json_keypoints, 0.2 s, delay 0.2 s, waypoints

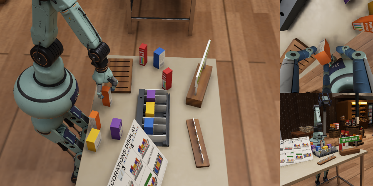R 252 -93 118, 0 0 -100, -96 -28 0, 61, tips 0 -38 147, 33 19 147, -33 19 147. Base. Camera 537 -1206 1389, -7 65 -75, 100 7 -2
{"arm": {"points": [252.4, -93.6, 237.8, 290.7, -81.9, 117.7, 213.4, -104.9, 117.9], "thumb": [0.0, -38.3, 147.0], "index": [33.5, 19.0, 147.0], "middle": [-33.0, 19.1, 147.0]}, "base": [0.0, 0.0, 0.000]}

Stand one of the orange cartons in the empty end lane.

{"arm": {"points": [252.4, -93.6, 237.8, 281.6, -84.6, 117.8, 222.6, -102.2, 117.9], "thumb": [0.0, -27.6, 146.9], "index": [24.8, 13.8, 146.9], "middle": [-24.3, 13.9, 147.0]}, "base": [0.1, 0.2, -0.001]}
